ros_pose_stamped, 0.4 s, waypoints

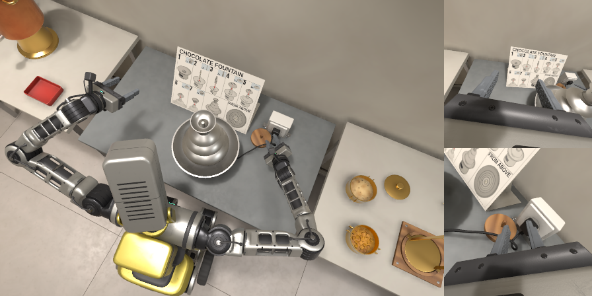R 540 -316 96, 82 41 -40, 57 -54 62, 34. L 435 247 420, 85 -24 -47, -27 -96 0, 78. Base. Camera 4 -233 1263, 34 10 -93, 30 -95 1
right_pose: {position: {x: 0.5398, y: -0.3159, z: 0.0956}, orientation: {x: 0.687, y: 0.476, z: 0.543, w: 0.076}}
right_gripper: {position: 0.0343}
left_pose: {position: {x: 0.4351, y: 0.2468, z: 0.4197}, orientation: {x: 0.849, y: -0.117, z: 0.510, w: 0.072}}
left_gripper: {position: 0.0784}
base: {forward: 0.0000, left: 0.0000, turn_left: 0.000}

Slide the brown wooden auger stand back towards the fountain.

right_pose: {position: {x: 0.5367, y: -0.3059, z: 0.0900}, orientation: {x: 0.819, y: 0.370, z: 0.438, w: -0.017}}
right_gripper: {position: 0.0303}
left_pose: {position: {x: 0.4352, y: 0.2468, z: 0.4197}, orientation: {x: 0.849, y: -0.117, z: 0.510, w: 0.073}}
